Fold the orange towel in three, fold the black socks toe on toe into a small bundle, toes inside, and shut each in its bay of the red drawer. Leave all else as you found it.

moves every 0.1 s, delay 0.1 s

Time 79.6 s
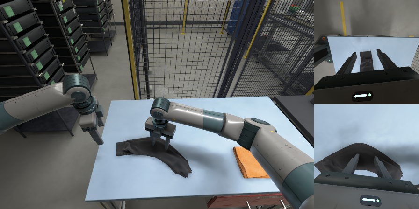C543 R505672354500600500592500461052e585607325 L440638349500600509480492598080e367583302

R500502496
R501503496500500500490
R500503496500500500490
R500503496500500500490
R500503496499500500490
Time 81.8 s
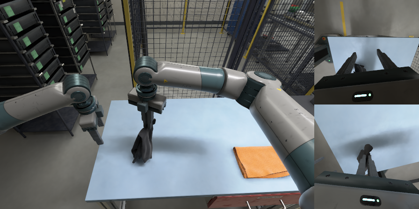C543 R492626351497600502592503460008e578570340 L440638349500600509480492598080e367583302

R539524506505500514500
R544533507506500516500e571540466
R546539507507500516500e577545456
R547541507507500517500e574541449
R547542506508500517500e572535443
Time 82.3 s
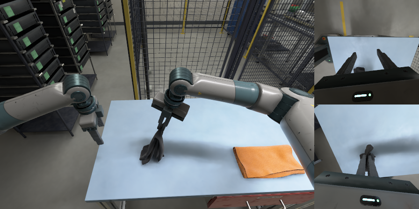C543 R508635354477597510589525461008e605581329 L440638349500600509480492598080e367583302

R547542507508500517500e567528440
R545542506508500517500e560523438
R544540507508500518500e552516440
R539537506508500518500e543513444
R534533505508500518500
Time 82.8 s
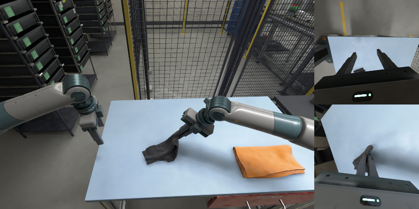C543 R527654357453586520579551466008e634594303 L440638349500600509480491598080e366583302

R528529504508500519500
R525524504508501518505
R518515503506501513500
R510506501504501506513
R503499500
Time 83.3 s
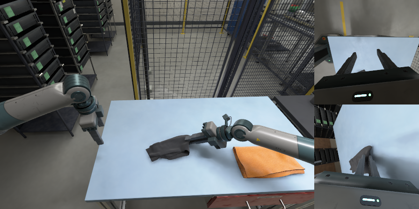C543 R540667360432567529562574473025e646597284 L440638349500600509480491598080e366583303

R502496498
R509488495 L501500499500499500500
R518479492499500499500 L505500499500496500500
R526473491498500496500 L519502500500489499500
R529471493496500492506 L534505501499480498500
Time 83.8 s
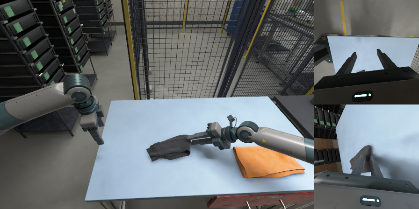C543 R544664359432567530562574473026e649595282 L441638349500600508478492597080e367583303

R532473496495500487500 L553508503499469497500e543517531
R533474499493500485503 L564511505498462497500e554515537
R535476499492500483500 L571512505498458497500e561510539
R535475499492500483503 L573511505498457498500e563504538
R535475499492499482500 L573511504498456498500e566507533
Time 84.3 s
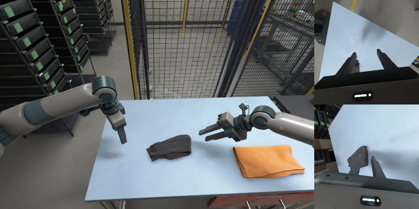C543 R559652357447582523575557467038e653581282 L466643351499600505432496573080e390589319

R535475499492499482504 L573511504498456498500e567510527
R534475499492500482500 L572511504498456497500e568505524
R534475499492500482503 L572511505499456498500e568505519
R534475499493500482500 L572511505499456498500e570508514
R533476500493500483500 L568511504499458499500
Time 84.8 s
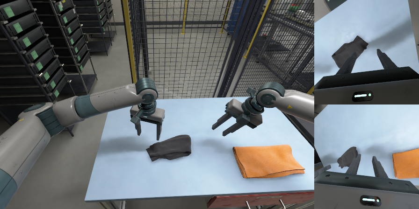C543 R573642357469594513586534463045e653574286 L495648354499600502402499522080e414591328

R522483499495500488500 L547507502499471499500
R510491499 L523503500
hold
L498499499
hold
